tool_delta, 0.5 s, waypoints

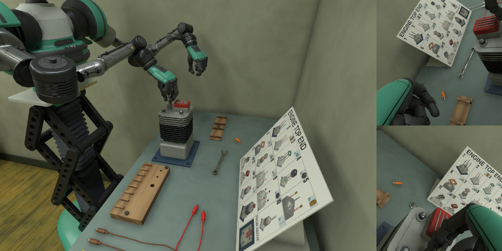R -82 328 799, 1 100 1, 96 -1 -29, 2, tips 13 37 124, 24 52 125, 6 56 126, -10 42 56, -22 41 51. L 31 305 1019, 0 100 2, -56 -2 83, 10, tips 18 -29 106, 18 -64 108, 7 -44 74, -10 -40 66, -21 -39 59. Base. Camera 582, -1 49 87, 100 1 0

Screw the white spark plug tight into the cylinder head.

R500500500500499500505t500497501i500502500m501502500r501500500l500500500 L500500501500500499501t500501500i500500500m500500500r500500500l500500500 B500500499
